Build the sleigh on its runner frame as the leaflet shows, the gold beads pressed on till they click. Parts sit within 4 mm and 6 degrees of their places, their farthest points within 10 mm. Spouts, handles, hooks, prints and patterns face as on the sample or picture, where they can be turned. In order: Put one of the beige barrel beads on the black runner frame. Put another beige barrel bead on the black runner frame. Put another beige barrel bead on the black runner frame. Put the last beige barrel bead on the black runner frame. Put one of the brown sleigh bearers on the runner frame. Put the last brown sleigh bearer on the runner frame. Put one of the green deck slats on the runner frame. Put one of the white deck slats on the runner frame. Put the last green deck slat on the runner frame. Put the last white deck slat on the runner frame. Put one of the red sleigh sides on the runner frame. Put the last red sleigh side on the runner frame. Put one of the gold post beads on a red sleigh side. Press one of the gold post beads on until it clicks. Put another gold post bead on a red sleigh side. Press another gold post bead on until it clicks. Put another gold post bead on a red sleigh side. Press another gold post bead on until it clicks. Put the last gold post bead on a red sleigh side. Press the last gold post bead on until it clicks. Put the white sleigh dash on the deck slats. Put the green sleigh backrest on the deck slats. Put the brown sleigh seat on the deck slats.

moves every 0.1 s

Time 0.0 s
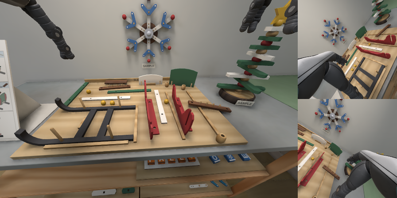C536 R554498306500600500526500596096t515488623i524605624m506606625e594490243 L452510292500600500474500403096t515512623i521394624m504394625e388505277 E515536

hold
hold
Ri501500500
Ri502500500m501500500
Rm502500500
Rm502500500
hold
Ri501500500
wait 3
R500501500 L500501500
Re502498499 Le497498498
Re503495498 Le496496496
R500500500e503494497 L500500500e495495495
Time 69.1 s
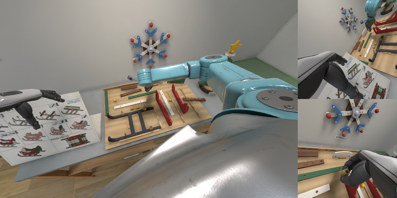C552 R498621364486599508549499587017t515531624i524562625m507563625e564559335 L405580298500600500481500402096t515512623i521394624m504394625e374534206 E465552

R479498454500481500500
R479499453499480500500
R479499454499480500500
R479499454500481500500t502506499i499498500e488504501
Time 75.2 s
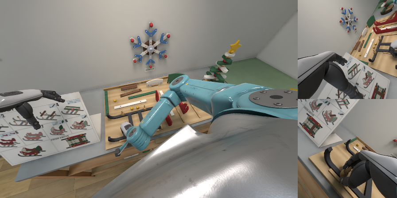C552 R468642296485599493454499589028t516525624i524568625m507568625e538579326 L405581298500600500481500402096t515512623i521394624m504394625e374534206 E465552

R500500500
hold
R500498500
R500486501e498492505
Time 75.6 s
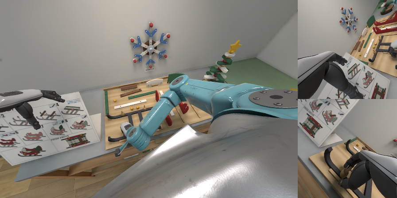C552 R468642296485599493454499589038t515521624i524573625m507573625e538579326 L405581298500600500481500402096t515512623i521394624m504394625e374534206 E465552

R499473503t500502500i500497500m500498500e497486509
R498461508t500506500e499481512
R497456516500501499500t500501500e501476514
R495464530500501498500t500506499i499496499m500497499e506473515
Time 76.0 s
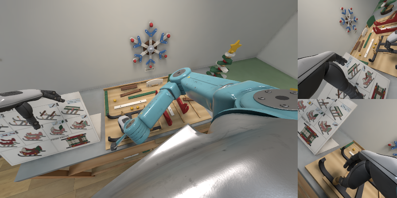C552 R467627299485599493454499589032t516524624i524571625m507571625e537571331 L405581298500600500481500402096t515512623i521394624m504394625e374534206 E465552

R493479541501501497500t500499500i499500500m500500501e511475513
R491494548501502497500i500501500e513481510
R490503551501502498500m500501501e512486506
R491508552502502498500e509490505
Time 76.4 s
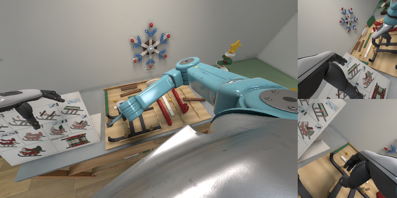C552 R463622319489599495456500590032t515524624i524571625m507571626e542562336 L405581298500600500481500402096t515512623i521394624m504394625e374534206 E465552

R491509552502501497500e505492503
R491509552502501497500e501493502
R490508552502502498500e497494502
R491510551501502498500e494497501
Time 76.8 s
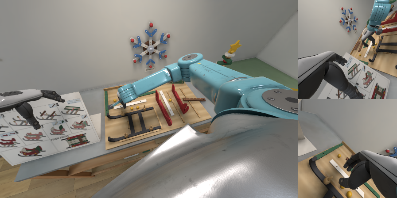C552 R460626341494600497458500591033t515523624i524571625m507571626e542559337 L405581298500600500481500402096t515512623i521394624m504394625e374534207 E465552

R491511551501502498500e490499499
R491511551502502498500e486500498
R491513550502502498500e482502497
R491516548502501498500
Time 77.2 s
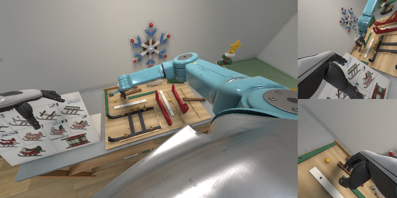C552 R456631363497600499461500592033t515523624i524571625m507571626e537558336 L405581298500600500481500402096t515512623i521394624m504394625e374534207 E465552

R491518543501501498500
R494519531501501498500
R497518519
R498512509
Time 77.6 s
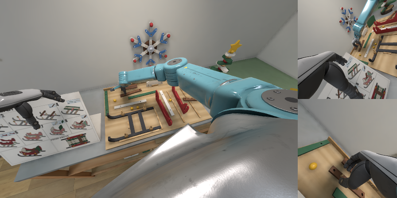C552 R454638378500600499462500592033t515523624i524571625m507571626e528562333 L405580298500600500481500402096t515512623i521394624m504394625e374534206 E465552

hold
R500501500
hold
hold
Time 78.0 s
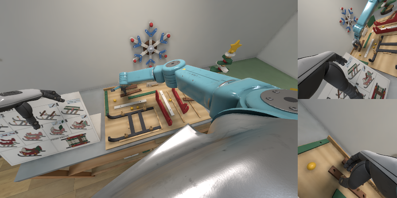C552 R454640379500600500462500592033t515523624i524571625m507571626e527563332 L405580298500600500481500402096t515512623i521394624m504394625e374534206 E465552

hold
hold
R500506499
R500512499
R500514499
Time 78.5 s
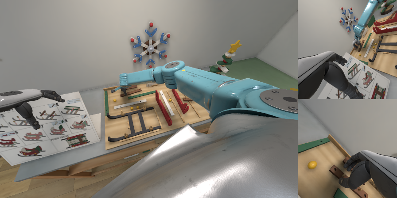C552 R454642378500600500462500592033t515523624i524571625m507571626e526564331 L405580298500600500481500402096t515512623i521394624m504394625e374534206 E465552

R500514499t500502500i500498500m500498499
R499511500t500503500i500499500m500497499
R500508500t500501500i500499500m500498500
R500505500t500503500i500499500m500498500
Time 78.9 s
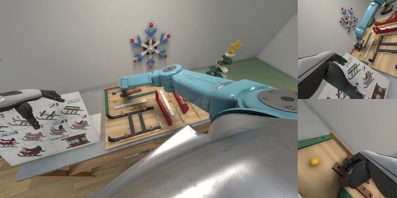C552 R454647378500600500462500592029t516525624i524570625m507569625e524567329 L405580298500600500481500402096t515512623i521394624m504394625e374534206 E465552

Rt500509498i499495499m500496499
Rt501513497i499494499m500494498
Rt501513497i499494499m500494498
R500501500i500495499m499494498
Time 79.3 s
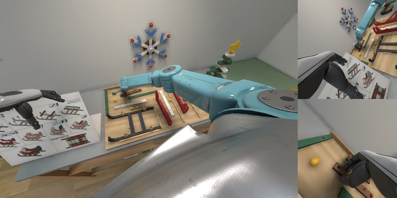C552 R454647378500600500462500592020t516531623i523566625m507566624e524567329 L405580298500600500481500402096t515512623i521394624m504394625e374534206 E465552

Rt501511497i500494499m499494498
Rm499493498
Rt500511497
Rt500512497i499493498
hold
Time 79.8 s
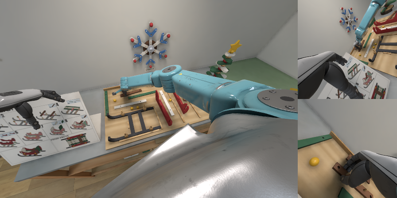C552 R454647378500600500462500592020t516531623i523565625m506565625e524567329 L405580298500600500481500402096t515512623i521394624m504394625e374534207 E465552

R501499499
R503489496500498499500
R506477492500495500500e521483514
R512471484500489500500e534478518
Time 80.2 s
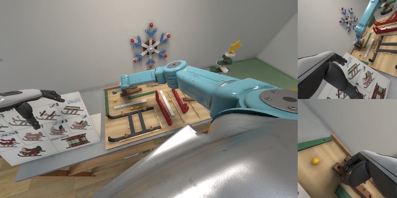C552 R455643376500600500459500591020t515531624i523565625m506565625e529564332 L405581298500600500481500402096t515512623i521394624m504394625e375534206 E465552

R519472476500484500500e542479517
R522477472500482500500e543482513
R521481471499482500500
R521485471499481499500
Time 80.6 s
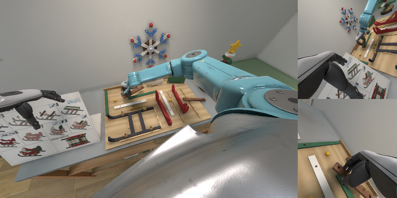C552 R464632364500600501435499576019t515531624i523565625m506565625e546556338 L405581298500600500481500402096t515512623i521394624m504394625e374534206 E465552

R521487472500481499500
R521489472500481500500
R521490471499481500500
R521491471499482500500e527486499
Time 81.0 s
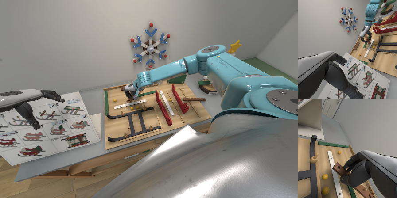C552 R473627352500600501417499555019t515531624i523565625m506565625e560552338 L405581298500600500481500402096t515512623i521394624m504394625e374534206 E465552

R521492472499482500500
R521492472499481500500
R521493472499481499500
R521494472500482499500
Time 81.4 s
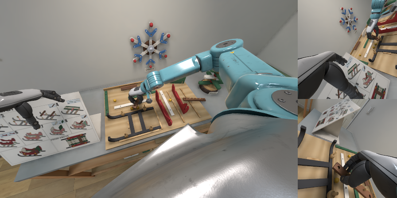C552 R481624341500600500406500534019t515531624i523565625m506565625e571547336 L405580298500600500481500402096t515512623i521394624m504394625e374534206 E465552

R521494472500482500500
R521495472499482500500
R521496472499482500500e515486495
R521498472500481499500e514488495
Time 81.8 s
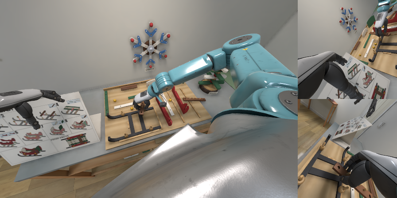C552 R491622327499600500400499504019t515531624i523565625m506565625e579542334 L405580298500600500481500402096t515512623i521394624m504394625e374534206 E465552

R521500472500481499500e514493494
R521503472499482500500
R520507473500483500500
R515514479500486500500e507507496
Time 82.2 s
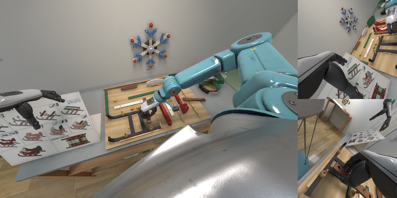C552 R500624316499600501402500478019t515531624i523565625m506565625e585540331 L405581298500600500481500402096t515512623i521394624m504394625e374534206 E465552

R510518486500491499500e502511498
R505512494500496499500e498507500
Re499503500
hold
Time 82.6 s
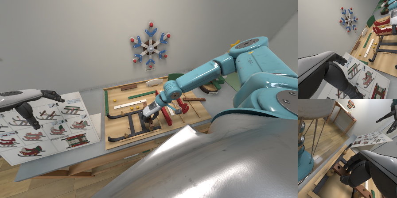C552 R502628313500600501404500472019t515531624i523565625m506565625e586543330 L405581298500600500481500402096t515512623i521394624m504394625e374534206 E465552

R500500500
hold
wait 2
R500500500500499501500
R499501499501498502500
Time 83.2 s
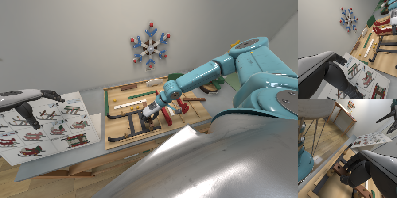C552 R502628313500600500404500472019t515531624i523565625m506565625e586543330 L405581298500600500481500402096t515512623i521394624m504394625e374534206 E465552

R499503498
R500504499
R500505500
R500505500
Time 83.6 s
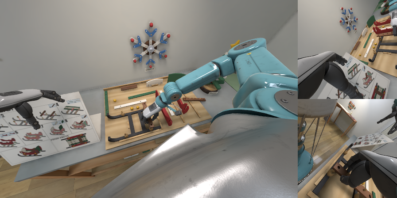C552 R502630313499600501404499471019t515531624i523565625m506565625e585544330 L405581298500600500481500402096t515512623i521394624m504394625e374534206 E465552

R500505500
R500505500
R500505500
R500505500
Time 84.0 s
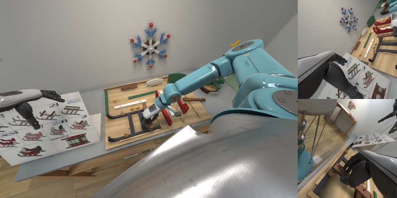C552 R501632313498600501404499471019t515531624i523565625m506565625e585545331 L405581298500600500481500402096t515512623i521394624m504394625e374534206 E465552

R500505500
R500505500
R500505500
R500505500
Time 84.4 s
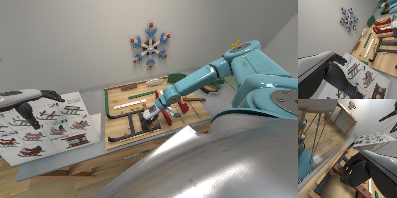C552 R501634313498600501404499471019t515531624i523565625m506565625e584547331 L405581298500600500481500402096t515512623i521394624m504394625e374534206 E465552

R500505500
R500505500t499513496m501494498
R500505500
R500505500
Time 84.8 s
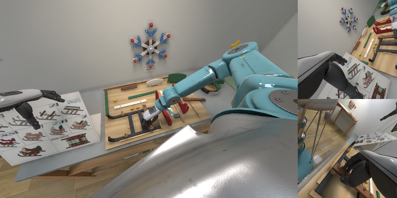C552 R501636313499600501404499471019t515531624i523565625m507565625e583548331 L405581298500600500481500402096t515512623i521394624m504394625e374534206 E465552

R500504500
hold
R500501500
hold
R500500500
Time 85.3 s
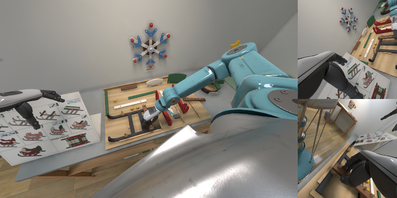C552 R502637313499600501404499471019t515531624i523565625m507565625e583548331 L405581298500600500481500402096t515512623i521394624m504394625e374534206 E465552

Rt500506498i500497499m500497499
R500499500t501500500i500499500m500499500
R500498500t500499500i500501500m500501500
R500498500t500499500i500502500m500502500
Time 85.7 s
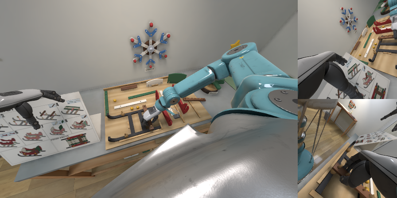C552 R501637313498600501404499471021t516529624i523565625m507565625e583548331 L405581298500600500481500402096t515512623i521394624m504394625e374534206 E465552

R500498500t499498500i500503500m500503500
R500498500t499498500i500503500m500503500
Rt500496500
Rm500502500
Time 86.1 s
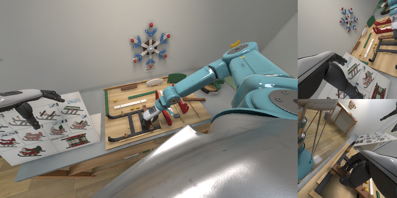C552 R501636313498600501404499471027t515527624i523569625m507569625e583548331 L405581298500600500481500402096t515512623i521394624m504394625e374534206 E465552

Rt500497500i500501500
Rm499501500
hold
R502493501500501500500
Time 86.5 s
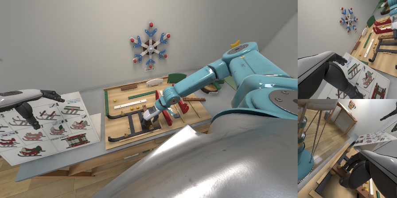C552 R501636313498600501404499471031t515524624i523570625m506570625e583548331 L405581298500600500481500402096t515512623i521394624m504394625e374534206 E465552

R505481503500503500500
R512472507500507500500t500497500i500502500m500502500
R521471513499513500500
R528475517499517500500
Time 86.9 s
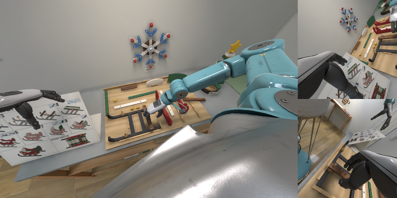C552 R508625317499600501401499485036t515522624i523572625m506572625e593543326 L405581298500600500481500402096t515512623i521394624m504394625e374534206 E465552

R530481518499518499500
R530487519499518499500
R530491519498518500500
R530493519498519500500
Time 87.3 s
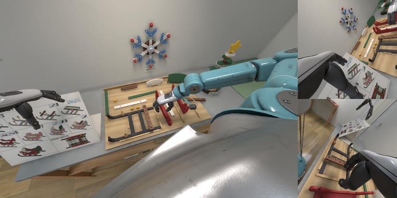C552 R521619325499600499401499512036t515521624i523572625m506572625e608540312 L405581298500600500481500402096t515512623i521394624m504394625e374534206 E465552

R530495519499519499500
R530496519499518499500e518499470
R530497519499518500500
R530498519499519500500
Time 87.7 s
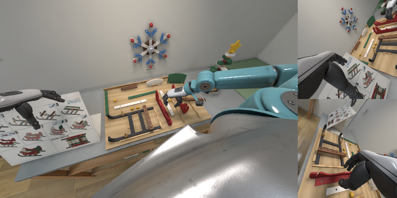C552 R534618333499600497408500539036t515521624i523572625m506572625e616539299 L405581298500600500481500402096t515512623i521394624m504394625e374534206 E465552

R531499519499519500500
R531499519499518500500
R530500518498518500500e509503480
R530500519498518500500
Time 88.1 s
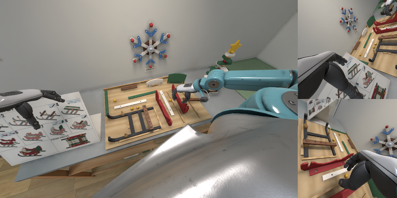C552 R546617340498600496420501560036t515521624i523572625m506572625e620539290 L405581298500600500481500402096t515512623i521394624m504394625e374534206 E465552

R530501519499518500500
R531502519499519500500
R531503519499519500500
R530504519499518501500e504505489
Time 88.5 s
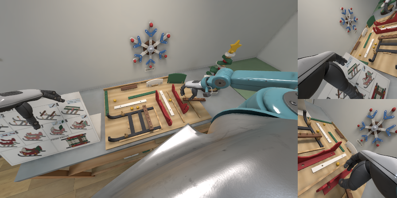C552 R559618348496600494440502580036t515521624i523572625m506572625e622540284 L405581298500600500481500402096t515512623i521394624m504394625e374534206 E465552

R530505518500518501500
R530506518500519501500
R530508518499519500500
R531512519499518500500
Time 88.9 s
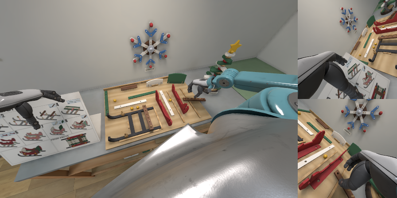C552 R573621356492600495467503594036t515521624i523572625m506572625e622542282 L405581298500600500481500402096t515512623i521394624m504394625e374534207 E465552

R530516519500518501500e498510502
R529523518500518501500e497512506
R527530516499516501500e496513509
R520532512500512501500
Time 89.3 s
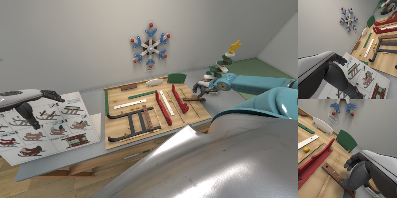C552 R584630363490599496489503599036t515521624i523572625m506572625e621546285 L405581298500600500481500402096t515512623i521394624m504394625e374534207 E465552

R511529507500507500500
R504520502
R501509500
R500502500
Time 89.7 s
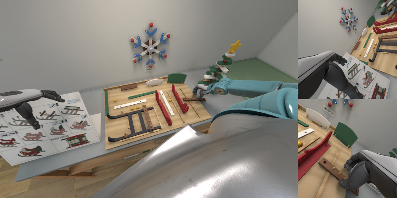C552 R587639365489599496495503600036t515521624i523572625m506572625e619550288 L405580298500600500481500402096t515512623i521394624m504394625e374534206 E465552

hold
hold
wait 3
R501505501501501500500e498493509
R501511501e494487522
